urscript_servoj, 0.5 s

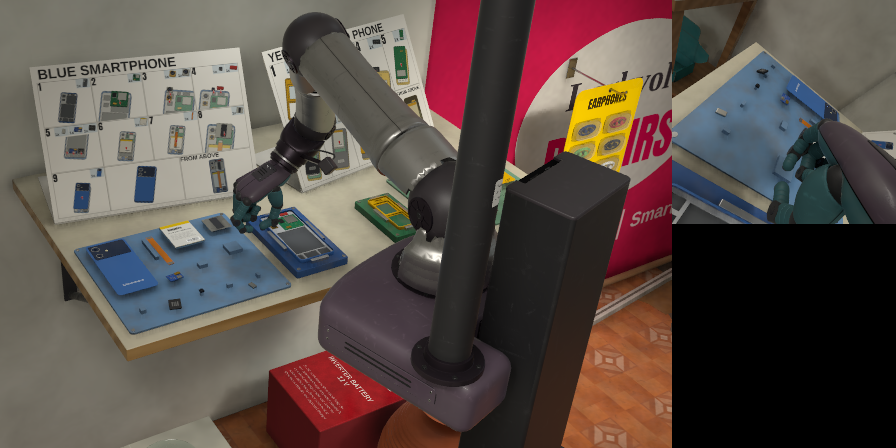R joints 14 74 -27 70 72 74 -142, 568 -148 40, 2 7 -100, 29 95 7, 5, tips 18 32 106, 18 61 108, 6 43 74, -10 41 65, -21 39 59. Torso joints 856. Base. Camera -525 971 1042, 53 -66 -53, -75 -66 7
servoj([0.2441, 1.2833, -0.4722, 1.2166, 1.2604, 1.2957, -2.4806])
rq_move(241)
set_thumb([0.018, 0.032, 0.106])
set_index([0.018, 0.061, 0.108])
set_middle([0.006, 0.043, 0.074])
set_ring([-0.010, 0.041, 0.065])
set_little([-0.021, 0.039, 0.059])
set_torso([0.856])
set_base([0.000, 0.000, 0.0000])

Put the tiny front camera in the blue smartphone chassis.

servoj([0.0250, 1.1460, -0.3973, 1.5517, 1.3872, 1.1008, -2.5617])
rq_move(245)
set_thumb([0.018, 0.033, 0.106])
set_ring([-0.010, 0.040, 0.067])
set_little([-0.022, 0.040, 0.059])
set_torso([0.857])
